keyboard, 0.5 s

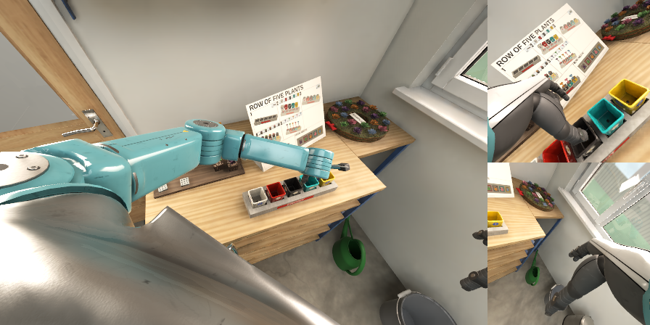R 429 362 61, 0 100 0, 77 0 64, 96, tips 15 -12 123, 21 106 124, 4 106 125. L 205 529 380, 15 99 4, 18 1 -98, 49, tips 15 -2 124, 16 -89 124, 6 -43 75. Base. Head 32 52. Camera 656, 0 78 62, 100 0 0

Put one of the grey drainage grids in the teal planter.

L> a118 w7 e19 j2 x20 thumb 1 -11 -14 index 0 10 -11
